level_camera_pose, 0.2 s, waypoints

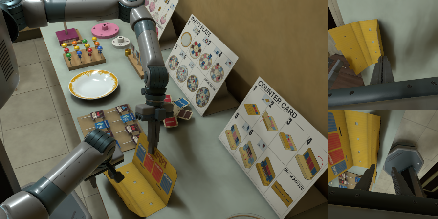R -208 965 785, -12 94 32, -84 7 -53, 50. L -48 970 916, -6 89 -44, 80 31 51, 1. Base. Camera 1091, -1 65 76, 100 1 0
R448741446488594532416507447050 L488742479494589456580531551001 B500500500

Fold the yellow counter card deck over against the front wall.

R441750442490594534416510447050 L487745479495590456581529551000
